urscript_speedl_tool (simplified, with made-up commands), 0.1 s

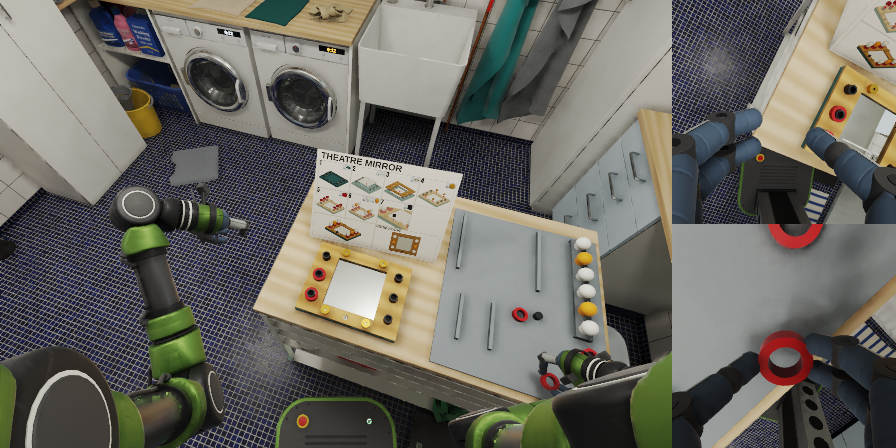R 538 906 116, 0 100 -5, 48 -4 -88, 31, tips 0 -25 145, 12 23 146, -12 23 147. L -250 680 408, 19 94 28, 98 -21 5, 32, tips 0 25 146, 12 -24 147, -12 -24 146. Base. Head 0 57. Camera 967, 0 84 54, 100 0 0

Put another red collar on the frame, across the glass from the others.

right: speedl(in_tool([-0.136, -0.187, -0.013, -0.23, -0.18, -0.19]), a=5)
right: rq_move(223)
right: set_thumb([0.000, 0.000, 0.000])
right: set_index([0.000, 0.010, 0.006])
right: set_middle([0.000, 0.010, 0.002])
left: speedl(in_tool([0.000, 0.000, 0.000, 0.00, 0.00, 0.00]), a=5)
left: rq_move(191)
left: set_thumb([0.000, 0.000, 0.000])
left: set_index([0.000, 0.000, 0.000])
left: set_middle([0.000, 0.000, 0.000])
set_base([0.000, 0.000, 0.00])
set_head([0.00, 0.00])
